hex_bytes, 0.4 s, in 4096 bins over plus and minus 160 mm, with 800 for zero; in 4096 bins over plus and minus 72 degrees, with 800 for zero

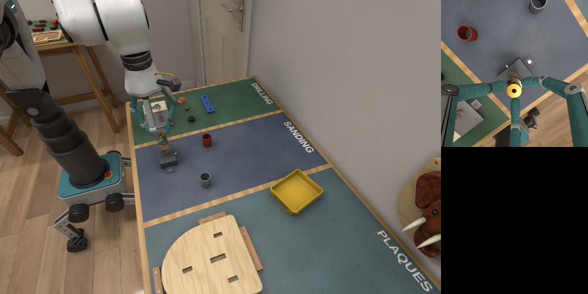R -176 426 448, 0 100 0, -77 0 -64, 27, tips 0 -20 199, 20 7 200, -16 11 199. Base. Camera 534, -1 73 68, 100 2 0

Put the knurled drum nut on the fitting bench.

8058017FD8017FED33D488007F480D7FB81E8017DD80B801800800800
